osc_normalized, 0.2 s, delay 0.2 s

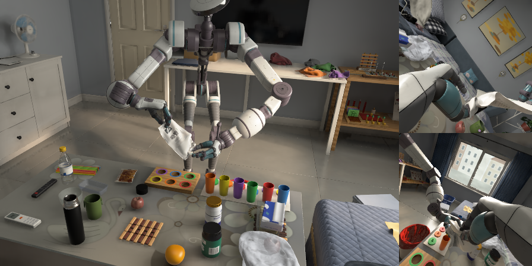R 781 -233 403, -9 41 -91, 20 90 39, 0, tips 21 47 154, 30 63 155, 6 60 154. L 798 -97 253, 27 -96 -5, -96 -27 0, 22, tips 21 -29 153, 22 -87 155, 9 -54 93. Camera 2145 -167 967, -91 7 -41, 6 100 3

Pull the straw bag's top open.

[-0.002, 0.003, 0.003, -0.153, 0.021, 0.017, 1.00, 0.000, 0.000, 0.000, 0.000, 0.000, 0.000, 0.000, 0.000, 0.000, 0.018, 0.124, 0.015, 0.000, 0.000, 0.000, 0.37, 0.000, 0.010, 0.000, 0.000, -0.007, 0.000, 0.000, 0.000, 0.000]
